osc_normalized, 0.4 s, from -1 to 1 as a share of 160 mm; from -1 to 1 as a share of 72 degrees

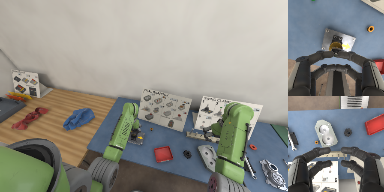R 486 -307 230, 0 0 -100, 0 100 0, 22, tips 18 -19 131, 18 19 130, -18 19 130, -18 -19 131. L 469 190 125, 0 0 -100, 27 -96 0, 8, tips 18 11 130, 18 -13 130, -18 -6 130, -18 6 130. Base. Camera 114 20 835, 72 18 -67, 24 -97 0

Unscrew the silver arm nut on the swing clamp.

[0.000, 0.000, 0.000, 0.000, 0.000, 0.000, 0.65, 0.000, 0.000, 0.000, 0.000, 0.000, 0.000, 0.000, 0.000, 0.000, 0.000, 0.000, 0.000, 0.012, -0.024, 0.003, 0.000, 0.000, 0.196, 1.00, 0.000, -0.007, 0.003, 0.000, 0.007, -0.002, 0.000, 0.000, 0.000, 0.000, 0.000, 0.000, 0.000, 0.000, 0.000]
